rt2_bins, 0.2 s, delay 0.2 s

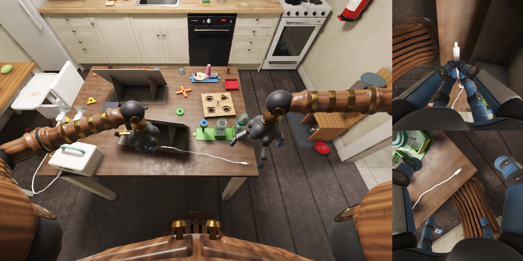R 475 -275 243, 0 -3 -100, -100 3 0, 188, tips 0 -103 180, 106 0 179, 0 105 179, -106 0 179. L 485 225 183, 0 0 -100, 66 75 0, 0, tips 0 8 182, 10 -2 184, -1 -10 183, -11 0 182. Base. Head 0 57. Camera 106 0 938, 54 0 -84, 0 -100 0

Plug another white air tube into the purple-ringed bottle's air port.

0 128 129 127 130 128 119 46 128 131 128 122 128 128 128 122 128 134 128 128 128 125 141 128 128 128 255 128 128 128 128 128 128 128 128 128 128 128 128 128 128 128 128 128
